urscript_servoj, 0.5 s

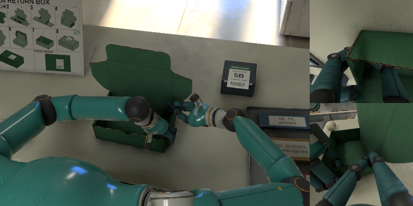R joints 57 70 -41 101 136 -35 15, 542 -122 98, 26 90 -34, 96 -27 2, 0, tips 0 23 142, 12 25 158, -12 14 154. L joints 90 22 -63 99 48 -87 -6, 481 -118 33, 32 -25 -92, 12 97 -22, 6, tips 0 12 146, 12 -11 147, -12 -11 147. Torso joints 381. Base. Camera -245 -333 1061, 63 21 -75, 25 -97 -6
servoj([1.0008, 1.2187, -0.7193, 1.7623, 2.3768, -0.6137, 0.2621]) # right
rq_move(255) # right
set_thumb([0.000, 0.023, 0.142]) # right
set_index([0.012, 0.025, 0.158]) # right
set_middle([-0.012, 0.014, 0.154]) # right
servoj([1.5715, 0.3833, -1.0912, 1.7338, 0.8295, -1.5099, -0.1068]) # left
rq_move(244) # left
set_thumb([0.000, 0.012, 0.146]) # left
set_index([0.012, -0.011, 0.147]) # left
set_middle([-0.012, -0.011, 0.147]) # left
set_torso([0.381])
set_base([0.000, 0.000, 0.0000])

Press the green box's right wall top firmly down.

servoj([0.9978, 1.2166, -0.7339, 1.7550, 2.3737, -0.6243, 0.2706]) # right
set_thumb([0.000, 0.033, 0.132]) # right
set_index([0.012, 0.016, 0.156]) # right
set_middle([-0.012, -0.007, 0.151]) # right
servoj([1.5727, 0.3828, -1.0901, 1.7300, 0.8307, -1.5086, -0.1092]) # left
rq_move(255) # left
set_thumb([0.000, 0.005, 0.143]) # left
set_index([0.012, -0.006, 0.145]) # left
set_middle([-0.012, -0.005, 0.145]) # left
set_base([0.000, 0.000, -0.0002])
